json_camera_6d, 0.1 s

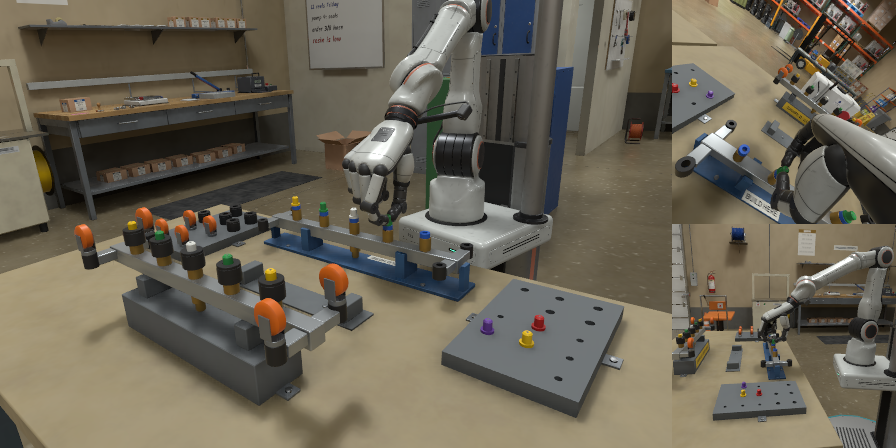R 94 1 893, 2 96 28, -63 23 -74, 2, tips 24 49 154, 26 81 156, 9 64 89, -15 61 79, -31 59 72. Base. Camera 402, -5 -94 -33
{"arm": {"position": [0.094, 0.001, 0.893], "rotation": [0.774, 0.167, -0.611, -0.633, 0.229, -0.739], "gripper": 0.002, "thumb": [0.024, 0.049, 0.154], "index": [0.026, 0.081, 0.156], "middle": [0.009, 0.064, 0.089], "ring": [-0.015, 0.061, 0.079], "little": [-0.031, 0.059, 0.072]}, "base": [0.000, 0.000, 0.000]}

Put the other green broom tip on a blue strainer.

{"arm": {"position": [0.094, 0.002, 0.894], "rotation": [0.774, 0.168, -0.611, -0.633, 0.231, -0.739], "gripper": 0.006, "thumb": [0.024, 0.045, 0.154], "index": [0.025, 0.085, 0.156], "middle": [0.009, 0.064, 0.089], "ring": [-0.015, 0.061, 0.080], "little": [-0.030, 0.059, 0.073]}, "base": [0.000, 0.000, 0.000]}
